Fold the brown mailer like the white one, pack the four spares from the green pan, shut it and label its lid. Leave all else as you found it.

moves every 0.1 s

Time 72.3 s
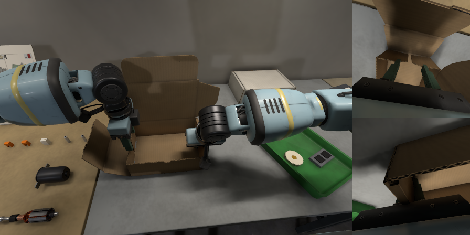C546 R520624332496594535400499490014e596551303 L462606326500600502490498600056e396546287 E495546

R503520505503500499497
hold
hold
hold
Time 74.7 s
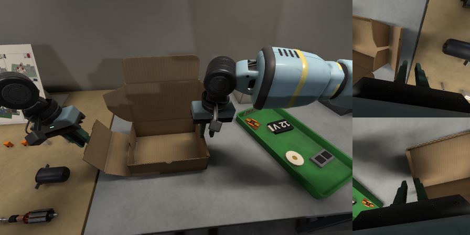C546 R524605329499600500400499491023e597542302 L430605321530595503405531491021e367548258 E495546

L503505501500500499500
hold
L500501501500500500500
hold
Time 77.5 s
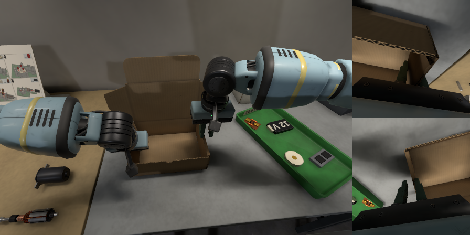C546 R524605329499600501400500490020e596542303 L463620327496593538401500489017e395547286 E495546

L495503501500500500491
R500509500499500499500
L497502502499500500494
R501509500
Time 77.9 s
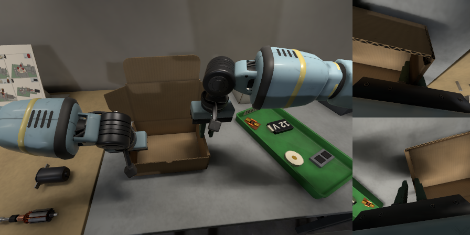C546 R524605329499600500400499491019e596542303 L462621327496593538401500489011e395547286 E495546

L498503502
L498507502
L498513502
L498518502
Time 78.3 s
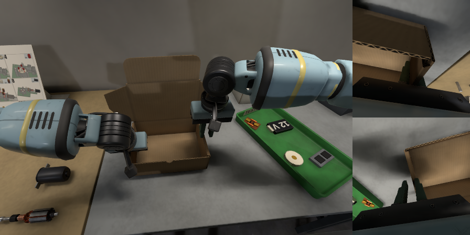C546 R524606330500600500400500491019e596542303 L462622327496592538401500489009e395548286 E495546

L499521501
L499522501
L499521501499500499504
L499521502
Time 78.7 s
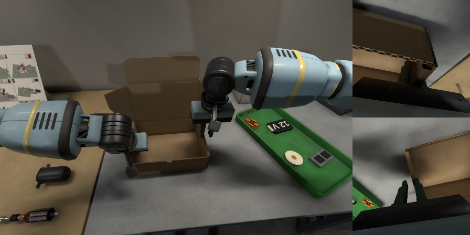C546 R524606330499600500400500491019e596542303 L463623327496593536401500488014e395549287 E495546

hold
L497520503502500501500
hold
L497519503503500502497
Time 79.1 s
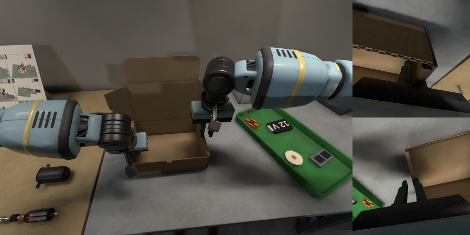C546 R524605330499600501400499491019e596542303 L463623327497594535401501489014e395549286 E495546

hold
hold
hold
hold
R504493499499499499503 L498505499e499499500
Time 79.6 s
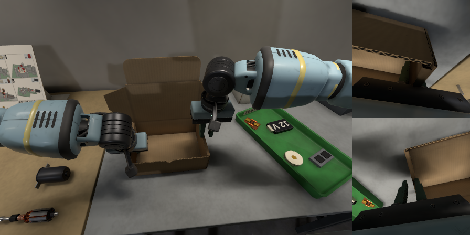C546 R524605330499600501400499491019e596542303 L463623327496594535401500489011e395549287 E495546

R511479497500497500507 L499490494502500501507e498490499
R530470493501492500500 L501467487502500500500e495480496
R550473488501486500509 L501446482502500499507e490471492
R561484495500477500500 L493445475500499499500e484470486
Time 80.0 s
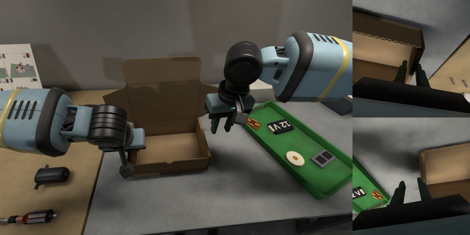C546 R533596327500600501402500482033e608537295 L463613322496594535401500489023e393540283 E495546

R562493508500469499510 L483454472498497499500e477474480
R558499519499464499500 L466470469495495498500
R553503523499462499510 L453486465493494498500
R550502525500462499500e517504484 L447493464493493497500
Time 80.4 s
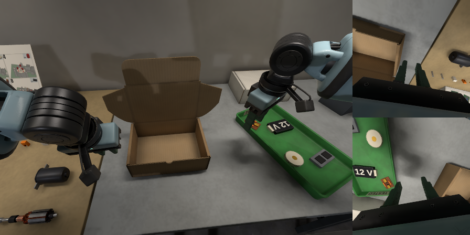C546 R561594332499600500425499434055e622539284 L450596308497595530402502483023e378534271 E495546

R550502525501462499509e513502487 L447494463494493497503e456503442
R551502525501462499500e510501489 L447494463493493498500
R551502526501462499510 L448492464493493498503
R550505526500461499500 L447494464493493498500
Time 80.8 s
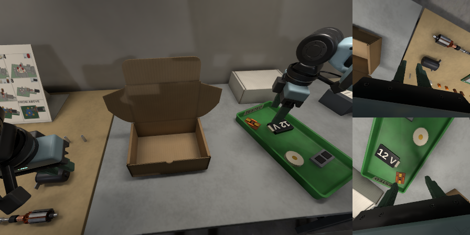C546 R583594344499600500471500404074e627540280 L428593292498598521404504472027e361536245 E495546

R549507525500462499507 L446494463493493498500
R544517523501466499500 L446493464493492499500
R538527519501471499500 L447493464493492499500
R523530512500482499500 L447493464493493499503
